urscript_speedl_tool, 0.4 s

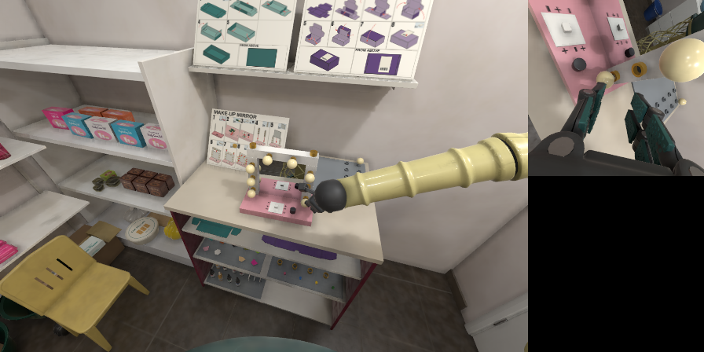R 194 554 537, 8 75 65, 73 -49 48, 43. Base. Camera 676, 0 63 78, 100 0 0

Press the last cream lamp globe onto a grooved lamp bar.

speedl(in_tool([-0.081, 0.184, 0.058, 0.11, -0.17, -0.71]), a=5)
rq_move(158)
set_base([0.000, 0.000, 0.000])
